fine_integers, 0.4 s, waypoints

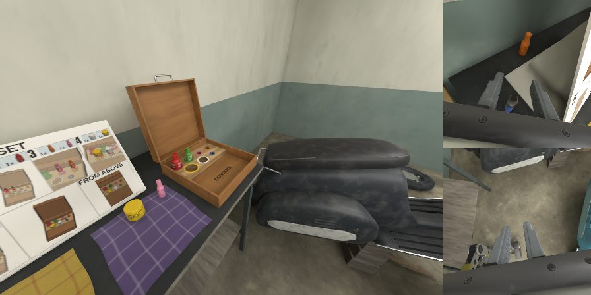R 338 -341 267, 35 1 -94, 0 -100 -1, 22. L 96 715 106, 78 27 -57, 33 -94 0, 44. Base. Head 15 30. Camera 127 22 450, 84 22 -50, 25 -97 0
33769,-34072,26728,-30822,-42,-5496,2162,9612,71510,10646,-26194,-4460,-13728,4367,0,0,0,2542,5276

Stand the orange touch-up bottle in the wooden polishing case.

33799,-34041,26853,-30820,-44,-5507,2162,14657,74540,11402,-26823,-1469,-15244,4367,-18,-2,-4,2538,5277
